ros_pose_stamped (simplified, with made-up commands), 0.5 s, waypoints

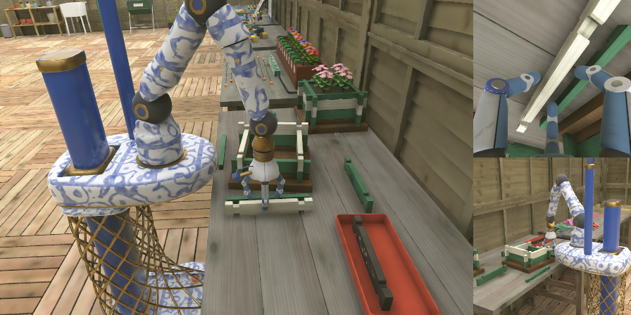R 374 -107 50, 0 0 -100, 0 100 0, 63, tips 0 -28 147, 39 22 146, -39 23 146. Base. Camera 321 -915 661, -2 87 -49, 100 0 -5
pose: {position: {x: 0.3742, y: -0.1073, z: 0.0499}, orientation: {x: -0.001, y: -1.000, z: -0.001, w: 0.001}}
gripper: {position: 0.0626}
thumb: {thumb_x: 0.0000, thumb_y: -0.0284, thumb_z: 0.1468}
index: {index_x: 0.0387, index_y: 0.0223, index_z: 0.1463}
middle: {middle_x: -0.0387, middle_y: 0.0227, middle_z: 0.1464}
base: {forward: 0.0000, left: 0.0000, turn_left: 0.000}

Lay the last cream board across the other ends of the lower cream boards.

pose: {position: {x: 0.3733, y: -0.1102, z: 0.0314}, orientation: {x: 0.000, y: -1.000, z: 0.000, w: 0.001}}
gripper: {position: 0.0629}
thumb: {thumb_x: 0.0000, thumb_y: -0.0291, thumb_z: 0.1472}
index: {index_x: 0.0390, index_y: 0.0224, index_z: 0.1463}
middle: {middle_x: -0.0382, middle_y: 0.0228, middle_z: 0.1466}
base: {forward: -0.0001, left: 0.0000, turn_left: 0.000}
